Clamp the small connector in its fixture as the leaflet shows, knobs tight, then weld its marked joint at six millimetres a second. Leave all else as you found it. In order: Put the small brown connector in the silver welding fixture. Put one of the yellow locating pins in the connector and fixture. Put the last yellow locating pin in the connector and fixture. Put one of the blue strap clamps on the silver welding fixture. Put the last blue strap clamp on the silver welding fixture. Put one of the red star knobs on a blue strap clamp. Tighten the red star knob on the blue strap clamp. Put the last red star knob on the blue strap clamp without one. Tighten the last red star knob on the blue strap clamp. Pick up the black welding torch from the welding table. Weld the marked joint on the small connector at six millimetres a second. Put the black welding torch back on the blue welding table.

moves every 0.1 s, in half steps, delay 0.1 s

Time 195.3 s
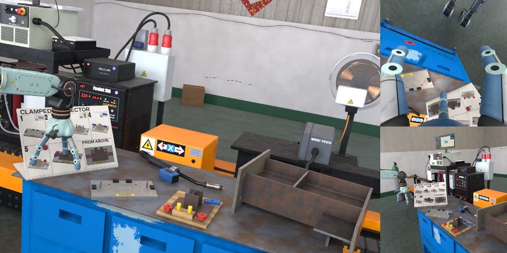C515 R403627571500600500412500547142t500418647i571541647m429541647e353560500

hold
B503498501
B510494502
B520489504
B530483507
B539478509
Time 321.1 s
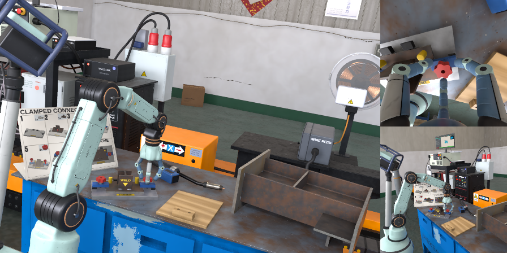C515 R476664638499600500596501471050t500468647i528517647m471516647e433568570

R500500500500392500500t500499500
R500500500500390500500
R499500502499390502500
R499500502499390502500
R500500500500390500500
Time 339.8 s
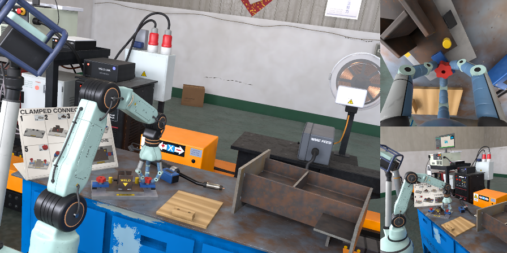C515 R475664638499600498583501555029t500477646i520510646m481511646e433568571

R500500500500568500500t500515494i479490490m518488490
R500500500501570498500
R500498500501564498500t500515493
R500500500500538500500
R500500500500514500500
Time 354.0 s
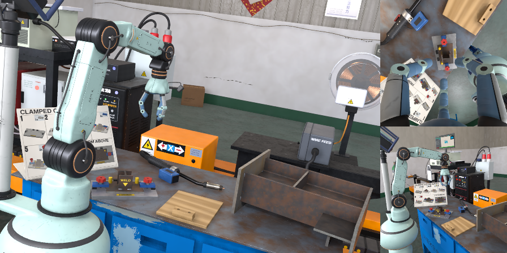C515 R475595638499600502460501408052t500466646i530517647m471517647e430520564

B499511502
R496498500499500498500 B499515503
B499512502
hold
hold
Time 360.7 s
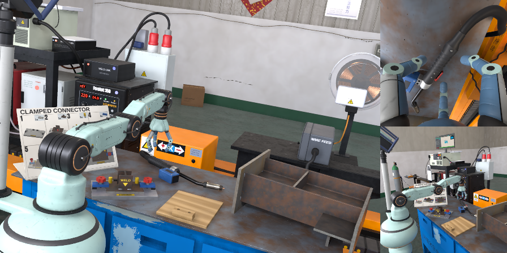C515 R479655713500600500567500574075t500454647i539523647m461523646e447610634

R502500504
R502498504
R501498502500498500500e498452496
R500500500e497436493
R497500495
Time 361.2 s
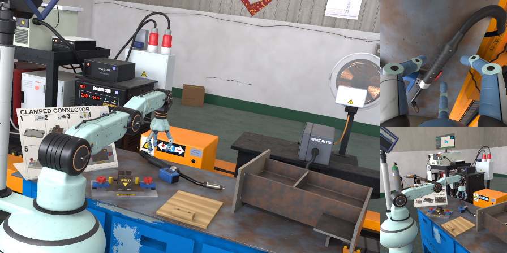C515 R479655714500600500567500574075t500454647i539523647m461523646e447598633

R497498488
R493500481500498500500
R490502474
R488502470
R489500468
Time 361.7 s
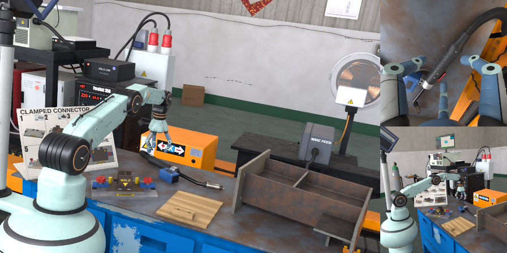C515 R477655708500600500566500575075t500454647i539523647m461523646e445578628

R491500471
R494500478
R497502488
hold
R500500500500498500500
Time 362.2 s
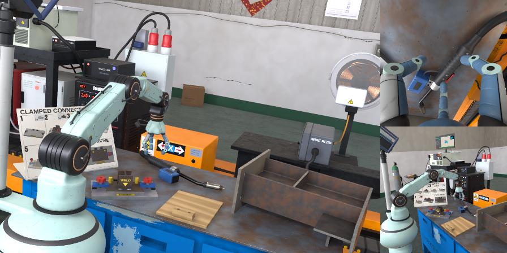C515 R475655703500600500566500575075t500454647i539523647m461523646e444570625

hold
hold
hold
B502500500
B504500500
B506500500
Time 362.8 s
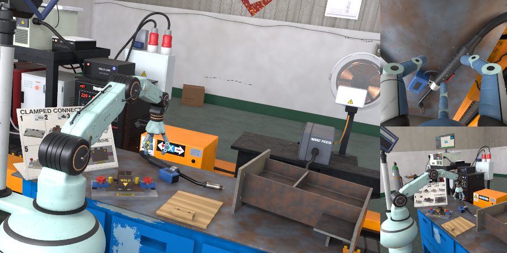C515 R475655704501600500566499576075t500454647i539523647m461523646e444570626

B508500500
B509500500
B509500500
B508500500
B506500500
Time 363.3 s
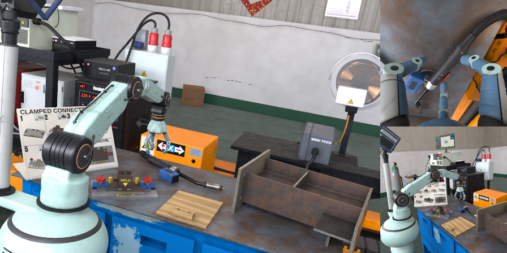C515 R477655708500600500566500576075t500454647i539523647m461523646e446570630

hold
B501500500
hold
hold
hold
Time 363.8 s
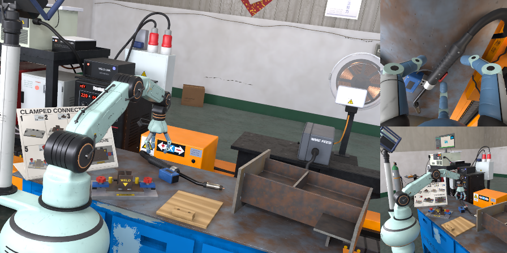C515 R477655709500600500566500576075t500454647i539523647m461523646e446570631

hold
hold
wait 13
R504520513
R510542526500502500500
R511554532
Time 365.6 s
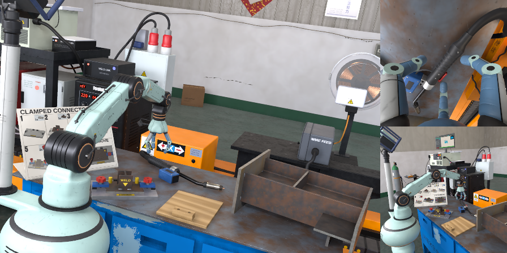C515 R478659712500600500566500575075t500454647i539523647m461523646e447576633

R512550530500502500500
R508546521
R504544509
R500542504
R501538502
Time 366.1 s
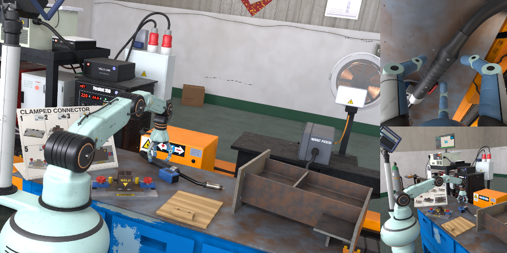C515 R480672716500600500567500575075t500454647i539523647m461523646e449591638

R500524500
R500508500t500505497i496497497m504497497
R500502500t500506499i493495499m507496499
R500504500t500515497i483490496m517490496
R500508500t500520495i476486492m524486492
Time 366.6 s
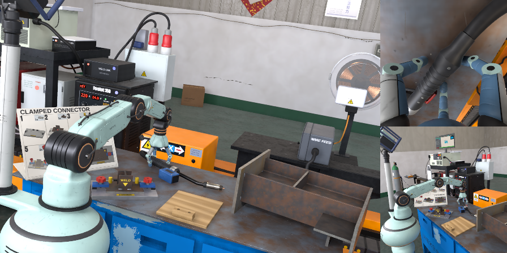C515 R480676716500600500567500575065t500459645i535520645m465520645e449592638

R500512500t500502495i495497488m505497488
R499514498t500499494i502499491m497502492
R500516500t500500499i504500502m496502502
R500512500t500506501i493493502m507495503
R500510500500500500500t500511501i485489499m515491499
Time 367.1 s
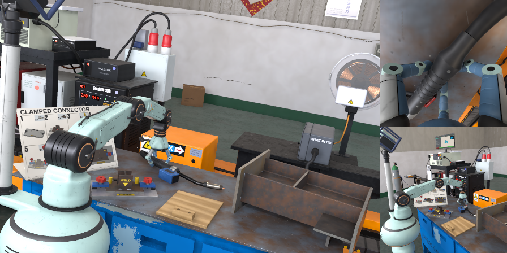C515 R480677716500600500567500574044t500469639i525516640m475515639e449594638

Rt500512498i483488494m516490494
Rt500514491i481486479m518489480
Rt500530480i475482474m524484475
Ri478483477m522484478
Rt500524485i487488489m514488488
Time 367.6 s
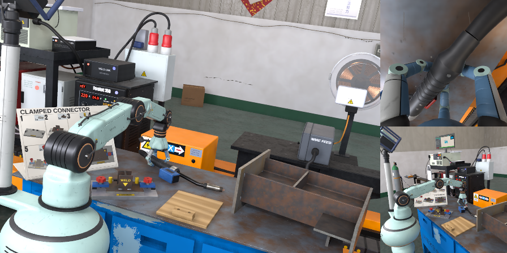C515 R480679716499600499567501574007t500483633i506506627m493505627e449595638

R502494504t500513492i488493493m513493492
Rt500511494i488493492m514494491
Ri487493491
Rt500512492i486493489m515493488
Rt500512492
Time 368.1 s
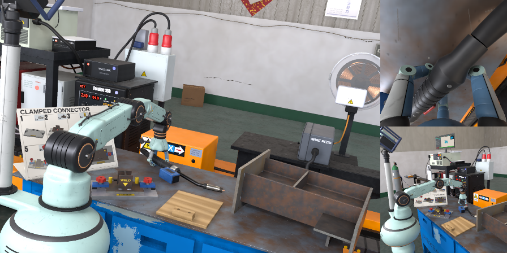C515 R480680716500600500567500574000t500491631i506503629m494502629e449595638

Rt500513491i486492488
hold
Ri485492488m516492487
hold
Rt500513491i485491487
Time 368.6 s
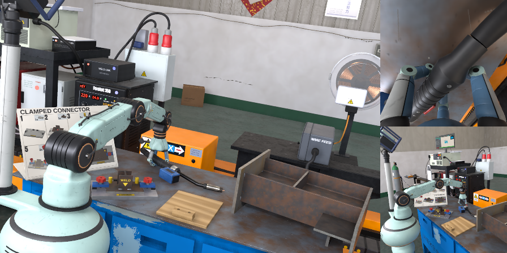C515 R480679716500600500567500574000t500492631i505503630m494502630e449595638

Rm516492486
hold
R500492500i484491486
R503468496
R506436493t500514490
R507416492m517491485
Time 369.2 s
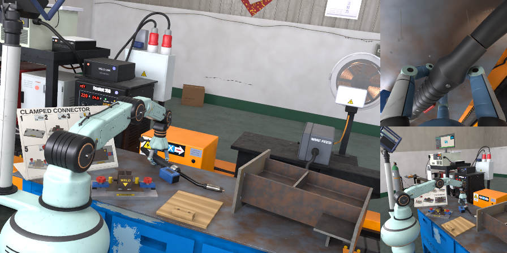C515 R481674716500600500567500574000t500492632i505503631m494502631e449591637

R505402491t500514489i484490485
R506402488t500514488i483490484m518490483
R505406482m518490483
R509408472t500515488
R513404463
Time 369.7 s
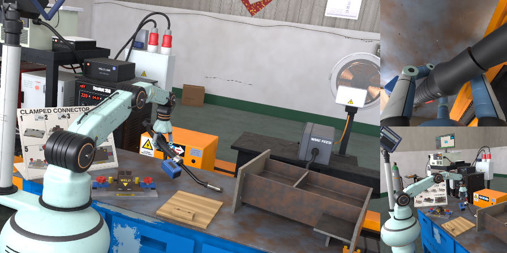C515 R483652713500600501567499575000t500493633i505504632m494503632e449576633

R516402455i483489484
R516404450m519489483
R514408447498498501500i482489483
R516412441498496501500
R517418434499494503500t500515487m519489482
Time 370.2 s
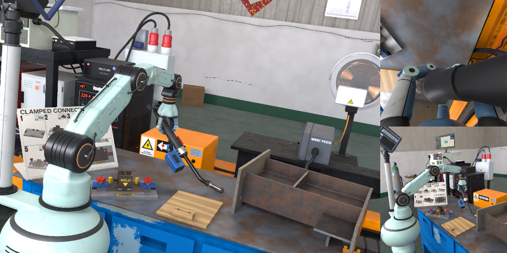C515 R487629700500600501565499576000t500493633i505504632m494503632e449557621

R521424428500490504500
R519428424502488504500
R515428424502488504500
R506430433502482504500
R499440443503476505500
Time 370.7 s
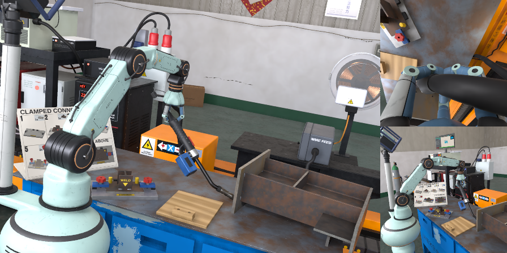C515 R491610679495600505554499584000t500494633i505504632m494503633e448540605

R490440456506472508500
R486444460508468507500
R482444462508464507500
R480452463512462506500
R480452463512464506500
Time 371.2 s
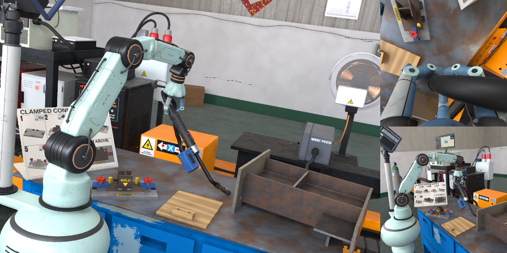C515 R487599669484598511527494596000t500494633i505504632m494503633e445532594

R479440461509464505500
R479436461509462505500
R480444463510462502500
R484452466510464502500
R486458471511464504500
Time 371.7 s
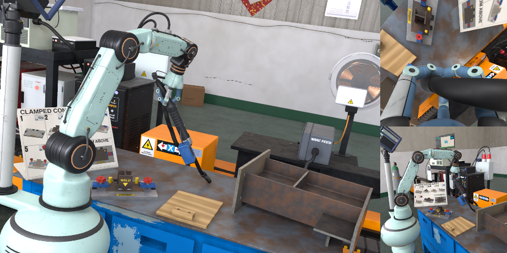C515 R481587661472595513496486599000t500494633i505504632m494503633e442528586

R488462475510464502500
R490464474512464501500
R488464475513466500500i482489482
R487464473513464500500
R487464473512464503500
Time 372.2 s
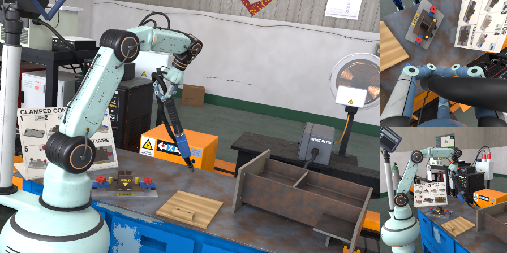C515 R478581655462592510470477592000t500493633i504503632m494502633e443528584

R488466475512464503500
R489468477514466502500
R486466476515464504500
R485464474517464503500
R485476474518466505500m520490482
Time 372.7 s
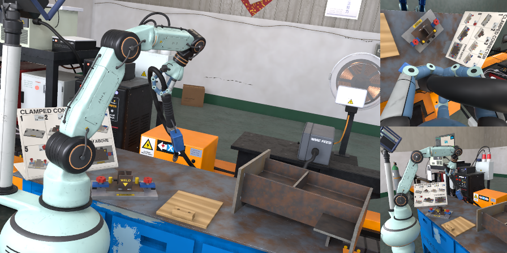C515 R475574649452588504445466577000t500492633i504503632m494502632e444528584

R485476474516466506500
R486472476516468506500
R492474484514478502500
R496482491
R500488496509496496500
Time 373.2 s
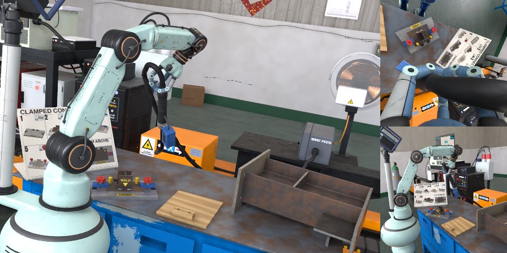C515 R471571645446584499433458562000t500492633i504503632m494501632e444528584

hold
hold
hold
hold
B499499500
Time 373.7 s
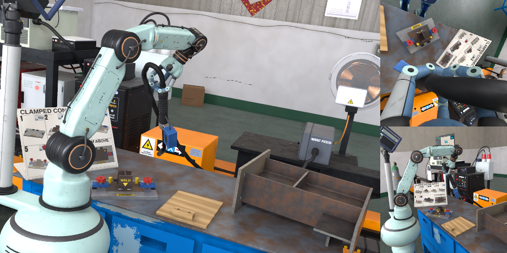C515 R472571645446584498433458561000t500492633i504502632m494501632e444528584

B498499500
B497498500
B496497500
B495496500
B494496500
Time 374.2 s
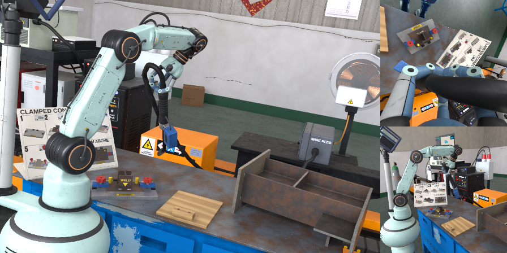C515 R472571642446584498433458561000t500492633i504502632m494501632e445528582

B494496500
B493495499
B493495499
B492495500
B492494500
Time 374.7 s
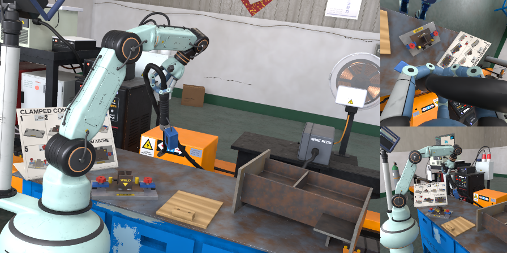C515 R474571638446584499433458562000t500492633i504502632m494501632e446528577

B492494500
B491494500
B491494500
R498488496 B491494499
B492494499
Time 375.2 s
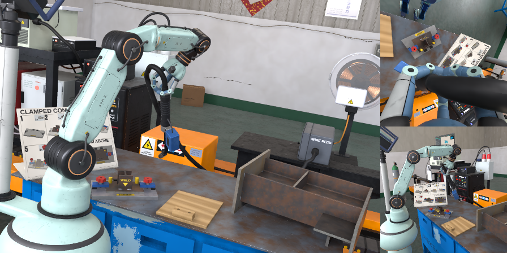C515 R475571632446584499433458562000t500492633i504502632m494501632e447528571

B492494500
B492495500
B493495500
B494495500
B494496500
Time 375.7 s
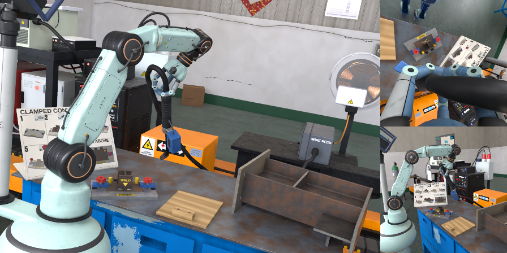C515 R476571628446584499433458562000t500492633i504502632m494501632e449528567

B495496500
B495497500
B496498500
B497498500
hold
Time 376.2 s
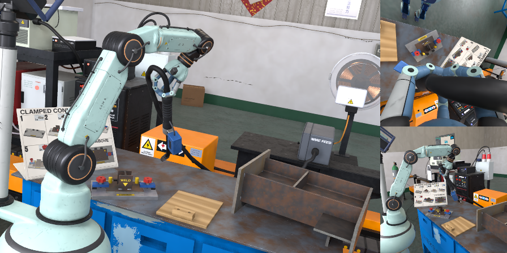C515 R477571625446584499433458562000t500492633i504502632m494501632e449528564

hold
hold
B499499500
B497498499
B496498499
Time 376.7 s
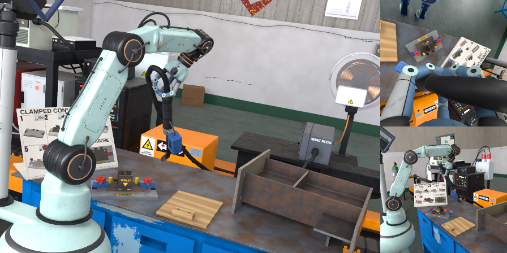C515 R477571624446584499433458562000t500492633i504502632m494501632e450528563

B496497500
B495496500
B494496500
B493496500
B493495500
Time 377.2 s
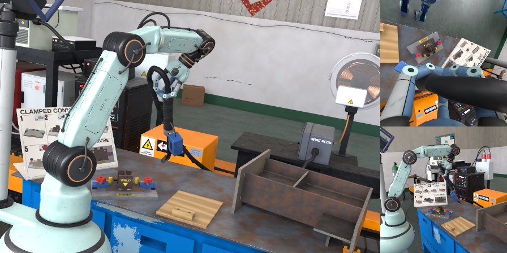C515 R478571620446584499433458562000t500492633i504502632m494501632e450528560

B493494500
B492494500
B492494500
B491494499
B491494499
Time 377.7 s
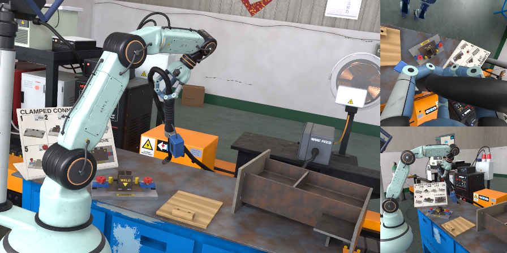C515 R480571616446584499433458562000t500492633i504502632m494501632e452528555

B492494500
B492494500
B492495500
B492495500
B492495500
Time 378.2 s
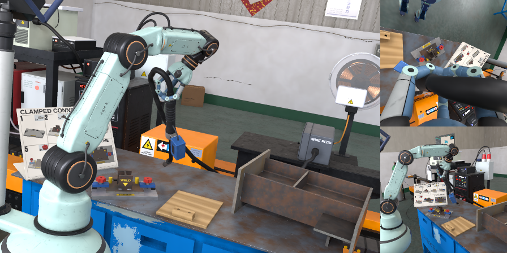C515 R481571610446584499433458562000t500492633i504502632m494501632e453528549

B493495499
B494496499
B495496500
B496497500
B496497500
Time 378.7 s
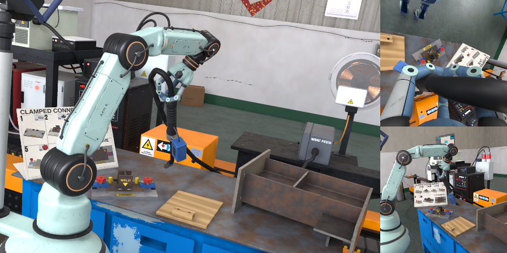C515 R482571606446584499434458562000t500492633i504502632m494501632e454528545

hold
B498499500
hold
hold
B499499500
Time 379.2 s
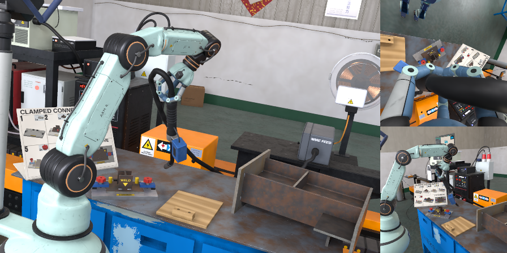C515 R482571605446584499434458562000t500492633i504502632m494501632e454528544

B498498500
B497497500
B496497500
B494497500
B494496500
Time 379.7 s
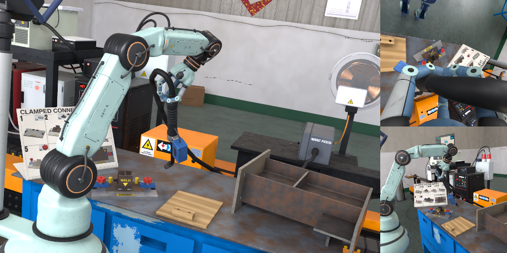C515 R483571603446584499434458562000t500492633i504502632m494501632e455528542

B493495500
B493495500
B492495499
B492494499
B492494500
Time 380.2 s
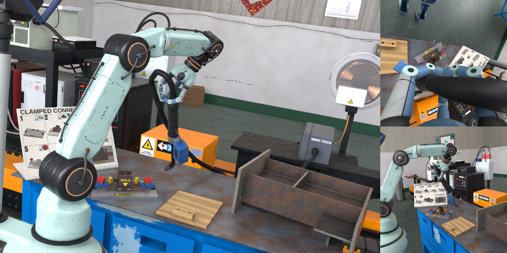C515 R484571598446584499434458562000t500492633i504502632m494501632e456528537

B492494500
B491494500
B491494500
B492494500
B492494499
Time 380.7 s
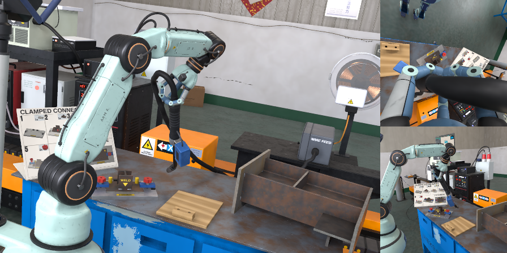C515 R485571592446584499434458562000t500492633i504502632m494501632e458528532

B492495499
B493495500
B494495500
B494496500
B495497500
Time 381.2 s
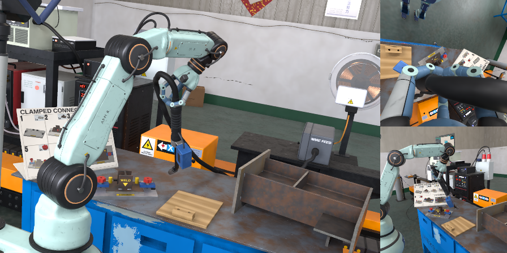C515 R487571588446584499434458562000t500492633i504502632m494501632e459528527

B496497500
B497498500
hold
B499499500
hold
